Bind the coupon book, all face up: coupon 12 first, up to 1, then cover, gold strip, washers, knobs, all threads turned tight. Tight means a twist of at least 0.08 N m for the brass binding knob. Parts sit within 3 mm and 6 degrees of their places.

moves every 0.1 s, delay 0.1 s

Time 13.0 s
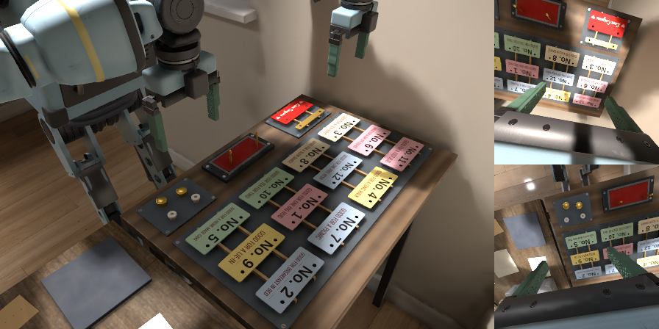C541 R473597384500600501566499575110e407551342 L554599447500600501566500575110e533566517

hold
B500500496
B499498485
B497496471
B495495457
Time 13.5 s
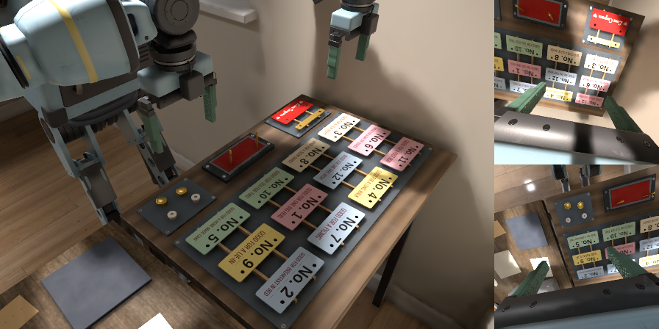C541 R469597381500600500569499572110e401551342 L552599441500600501569500572110e534566512

B494494445
B493493435
B493492429
B493492426
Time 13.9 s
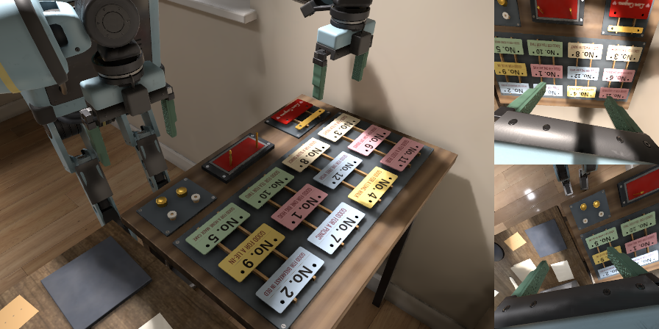C541 R448597371501600500581499558110e374551345 L541599414500600501581500558110e536566487

B493492427
B493492431
B493493438
B494494447
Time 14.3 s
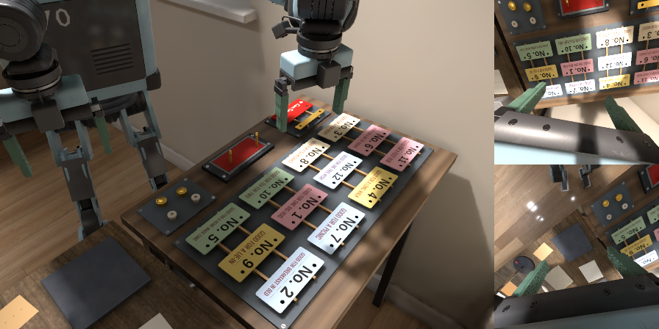C541 R422597364501600500591499540110e345551354 L522599387500600501592500540110e532566460

B496495459
B497497473
B499499487
hold
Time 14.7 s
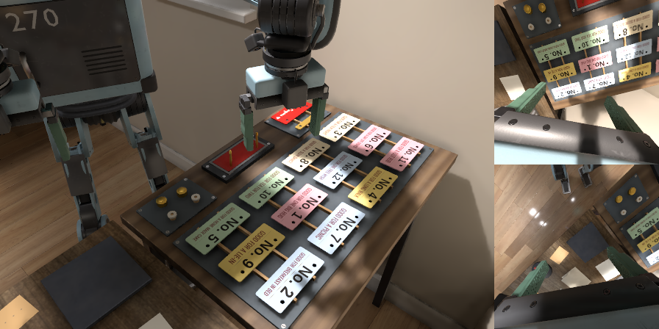C541 R410597362501600500595499532110e333551359 L512599377500600501595499532110e529566448

hold
hold
hold
hold
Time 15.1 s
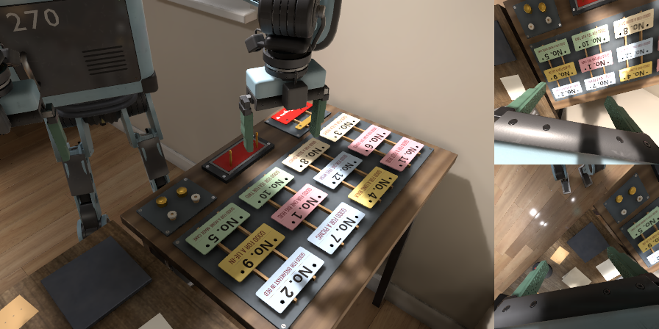C541 R411597362501600500595499532110e333551359 L513599377500600501595500532110e529566448

L501501501500501500500
L502506505500504499500
L504512511499508498500
L506519518498513497500e510501524
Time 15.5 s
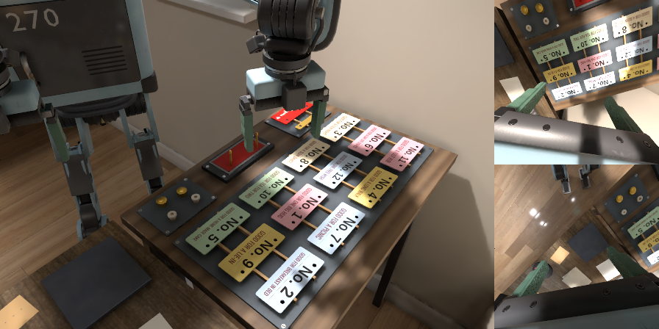C541 R411597362501600500595499532110e333551359 L513601379502600500596498526110e530567451

L507524525498517497500e512498532
L505528532499521497500e512497538
L502529539500525497500e512495542
L498531545501528497500e511492545
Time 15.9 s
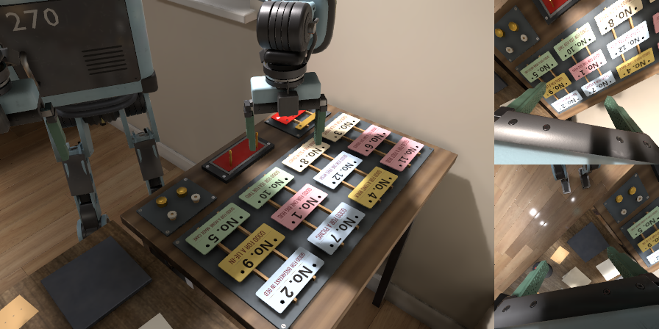C541 R411597362501600500595499532110e333551359 L515613393506600497600494496110e535566467

L494529549501529499500e509488546
L490524552502528500500e507483545
L486522552503527502500
L484517548503524503500
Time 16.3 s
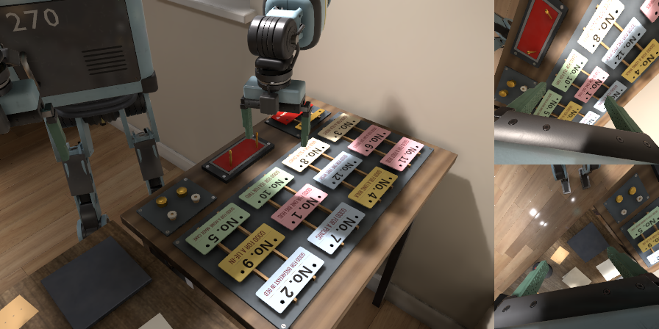C541 R411597363501600500595499532110e333551359 L511624414505600497589494455110e539559486

L484512542503520503500
L486508533502516503500
L490504523501511502500
L495502512501506501500
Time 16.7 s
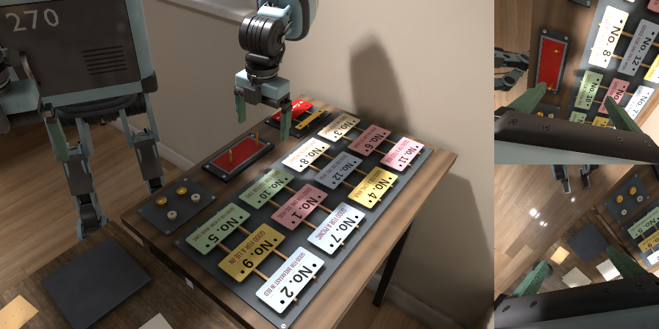C541 R411597362501600500595499532110e333551359 L505628429501600499576499435110e539553496

hold
hold
hold
hold
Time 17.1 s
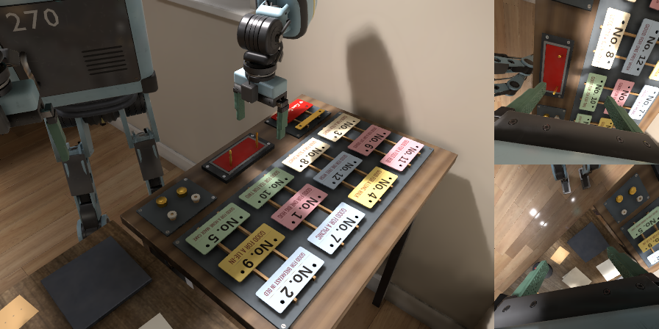C541 R411597362501600500595499532110e333551359 L505628430500600500574500433110e539553496

L495504505500499500466
L489509510
L482517518501500500500
L477522523
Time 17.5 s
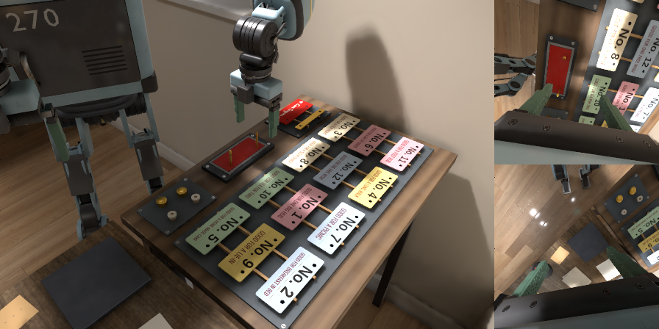C541 R411597362501600500595499532110e333551359 L501632434500600501575500434076e538554497

L477522523
L481519518
L488514511
L494510506501500500500
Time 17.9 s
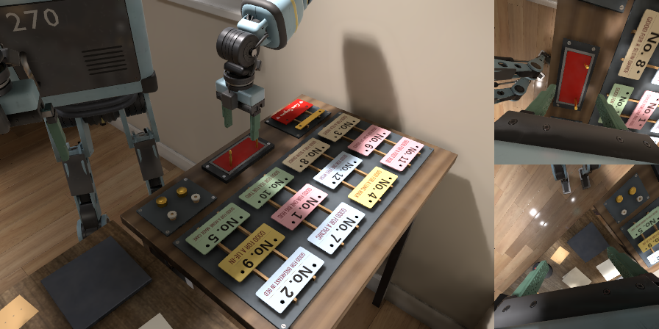C541 R411597362501600500595499532110e333551359 L493640442500600501575500434076e538557497

L498505502
hold
L500500500
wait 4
L508500498
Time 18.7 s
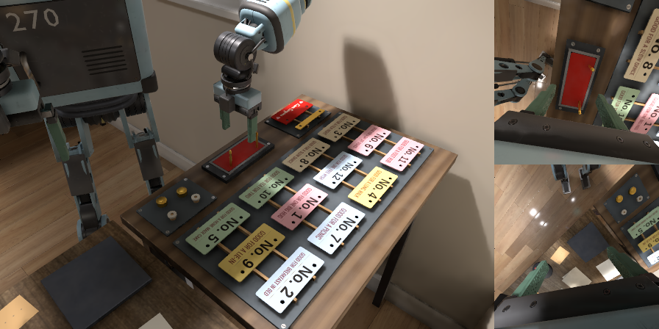C541 R411597362501600500595499532110e333551359 L492641443500600502575501434076e538558497

L517500495
L531500490
L544499487
L550499485
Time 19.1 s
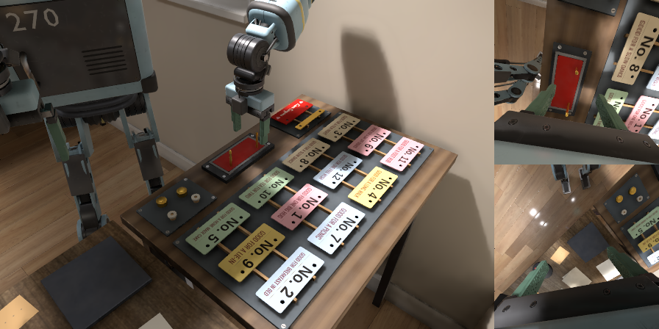C541 R411597362501600500595499532110e333551359 L504641439500600502575501434076e538553499

L552500485
L552500485
L552500485
L552500484
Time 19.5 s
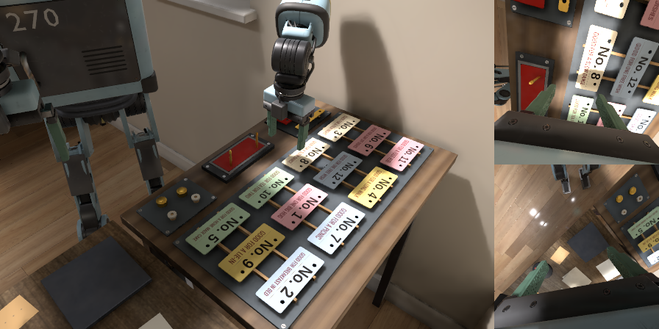C541 R411597362501600500595499532110e333551359 L527641433500600502575501434076e538551499

L552501484
L550504486
L545509487
L533516490499500499500
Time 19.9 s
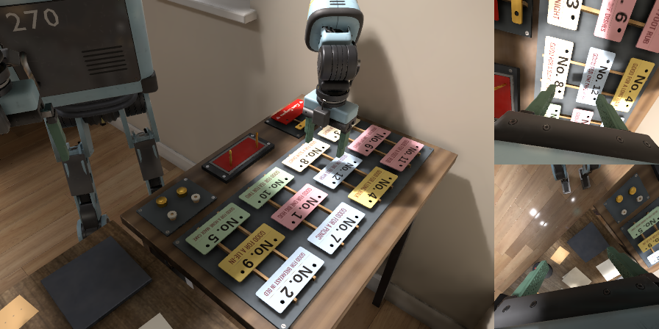C541 R411597362501600500595499532110e333551359 L548643426500600502575501434076e538556495

L520521494e500510487
L509519498e500507490
L503512498e499506496
L500507501
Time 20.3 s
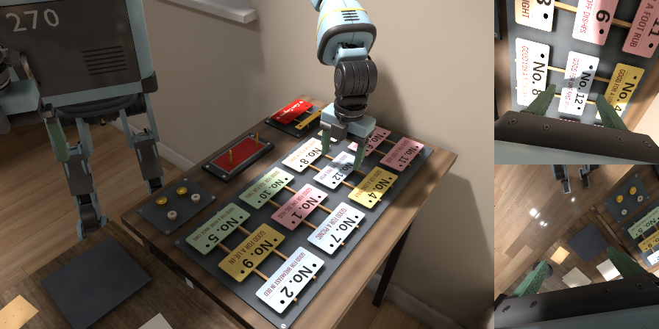C541 R411597362501600500595499532110e333551359 L553650425500600501575500434076e538560491

hold
hold
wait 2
L500504500500500500492
L500508500
